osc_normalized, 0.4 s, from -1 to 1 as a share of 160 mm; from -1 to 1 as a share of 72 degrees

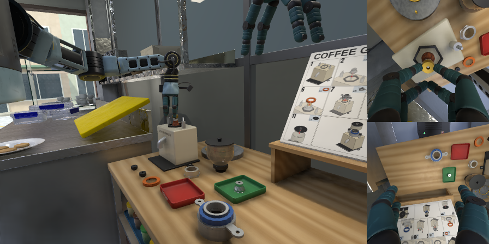R 564 -78 389, 0 0 -100, 0 100 0, 112, tips 19 -66 131, 19 66 131, -19 66 131, -19 -66 131. L 513 440 201, -8 3 -100, -40 -92 0, 18, tips 18 17 130, 19 -17 130, -19 -5 126, -19 6 126. Base. Camera 256 -387 324, 35 92 -18, 93 -36 -6

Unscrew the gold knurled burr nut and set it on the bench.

[0.000, 0.000, 0.000, 0.000, 0.000, 0.000, -1.00, 0.000, 0.000, 0.000, 0.000, 0.000, 0.000, 0.000, 0.000, 0.000, 0.000, 0.000, 0.000, 0.018, -0.092, 0.003, 0.000, 0.003, 0.664, 0.95, 0.006, -0.011, 0.001, 0.000, 0.000, 0.000, 0.000, 0.000, 0.000, 0.000, 0.000, 0.000, 0.000, 0.000, 0.000]
